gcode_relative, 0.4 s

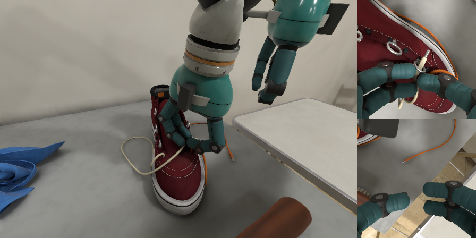R 421 -215 958, 18 -1 -98, 83 -54 16, 14, tips 0 -16 129, 12 15 130, -12 15 131. L 416 -80 877, 22 9 -97, -74 -63 -23, 0, tips 0 10 129, 12 -9 131, -12 -6 130. Base. Head -12 30. Camera 196 -19 1060, 85 -18 -50, -21 -98 0

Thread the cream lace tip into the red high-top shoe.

T1 G91 G1 X0.0 Y0.0 Z0.0 A0.0 B0.0 C0.0 S13.9
T2 G91 G1 X0.0 Y0.0 Z0.0 A0.0 B0.0 C0.0 S12.8
T2 M100 (thumb) 0.0 2.0 -0.1
T2 M100 (index) 0.0 -1.2 0.0
T2 M100 (middle) 0.0 -2.0 0.0
